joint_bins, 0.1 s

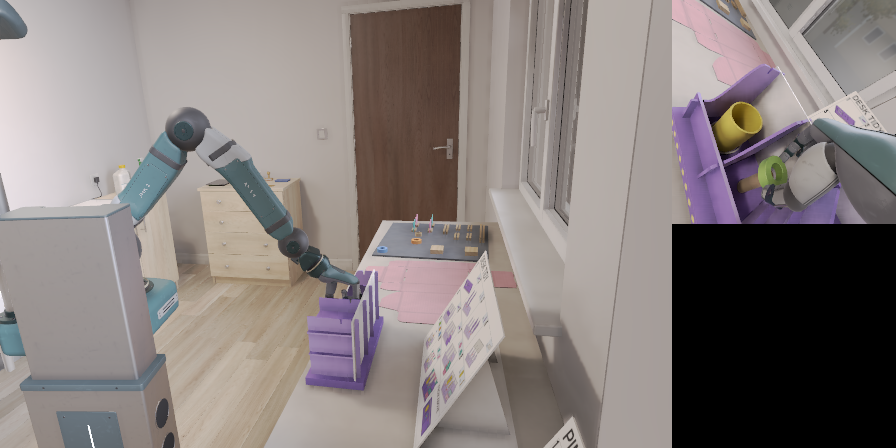R joints 81 31 118 -10 -10, 152 -538 116, -10 -9 -99, 29 -95 6, 24, tips 16 19 124, 16 72 125, 7 44 63. Torso joints 649. Base. Camera -944 -619 669, 96 9 -28, 7 -100 -5

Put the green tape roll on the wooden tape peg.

128 130 126 131 130 24 128 128 128 128 128 128 128 128 128 128 128 128 128
